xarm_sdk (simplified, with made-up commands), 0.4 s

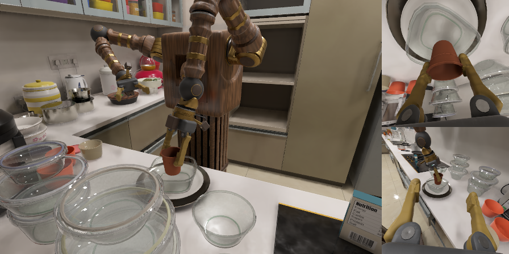R 366 -112 243, 50 85 -15, 85 -52 -13, 100. L 489 177 107, 38 -10 -92, 25 97 0, 57. Camera 900 533 421, -76 -53 -38, -56 83 -2
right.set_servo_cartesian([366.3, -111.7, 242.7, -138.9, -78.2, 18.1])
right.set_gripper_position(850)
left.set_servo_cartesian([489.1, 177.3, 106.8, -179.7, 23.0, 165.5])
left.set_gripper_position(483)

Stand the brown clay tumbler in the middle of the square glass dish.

right.set_servo_cartesian([366.0, -111.8, 242.9, -139.4, -78.2, 18.6])
left.set_servo_cartesian([485.9, 177.1, 70.1, -179.9, 23.1, 165.3])
left.set_gripper_position(373)
